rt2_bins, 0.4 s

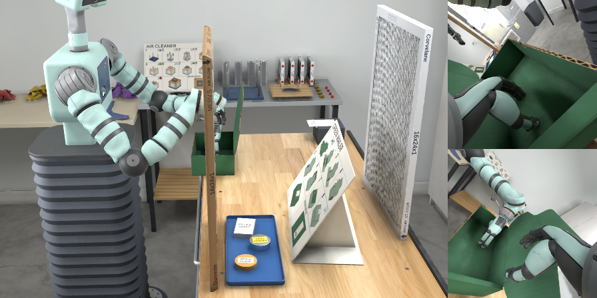R 472 -94 1130, 20 22 -95, 37 89 28, 55, tips 12 6 104, 18 73 105, 3 73 105. L 462 48 965, 7 -1 -100, 3 100 0, 49, tips 14 -9 105, 17 -70 106, 3 -70 105. Base. Camera 481 -1935 1821, 1 92 -39, 100 -1 -2

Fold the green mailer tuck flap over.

0 137 136 170 162 162 104 82 128 128 128 128 128 128 128 128 128 128 128 128 128 128 128 84 127 128 128 128 128 128 128 128 128 128 128 128
